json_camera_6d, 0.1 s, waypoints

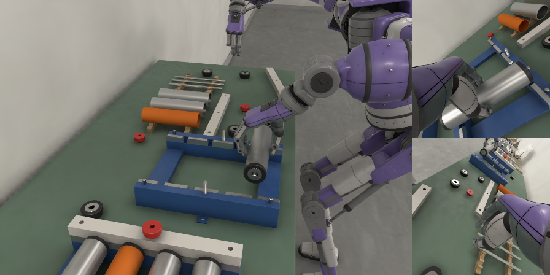R 121 -340 1366, 0 85 52, -21 51 -84, 18, tips 15 30 125, 24 64 126, 6 63 125, -10 40 66. L 123 26 810, -1 86 51, 97 14 -21, 42, tips 15 -17 125, 21 -74 125, 4 -74 125, -12 -74 122. Base. Camera 1345, 1 -86 -51
{"right": {"position": [0.121, -0.340, 1.366], "rotation": [0.977, 0.114, -0.180, -0.213, 0.507, -0.835], "gripper": 0.018, "thumb": [0.015, 0.030, 0.125], "index": [0.024, 0.064, 0.126], "middle": [0.006, 0.063, 0.125], "ring": [-0.010, 0.040, 0.066]}, "left": {"position": [0.123, 0.026, 0.810], "rotation": [0.249, -0.493, 0.834, 0.968, 0.140, -0.207], "gripper": 0.042, "thumb": [0.015, -0.017, 0.125], "index": [0.021, -0.074, 0.125], "middle": [0.004, -0.074, 0.125], "ring": [-0.012, -0.074, 0.122]}, "base": [0.000, 0.000, 0.000]}

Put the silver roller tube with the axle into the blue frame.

{"right": {"position": [0.121, -0.341, 1.365], "rotation": [0.977, 0.114, -0.180, -0.213, 0.507, -0.835], "gripper": 0.019, "thumb": [0.015, 0.030, 0.125], "index": [0.024, 0.064, 0.126], "middle": [0.006, 0.064, 0.126], "ring": [-0.010, 0.040, 0.066]}, "left": {"position": [0.125, 0.043, 0.815], "rotation": [0.230, -0.495, 0.838, 0.973, 0.124, -0.193], "gripper": 0.027, "thumb": [0.016, -0.041, 0.119], "index": [0.021, -0.062, 0.123], "middle": [0.004, -0.066, 0.123], "ring": [-0.012, -0.071, 0.121]}, "base": [0.001, 0.001, 0.000]}
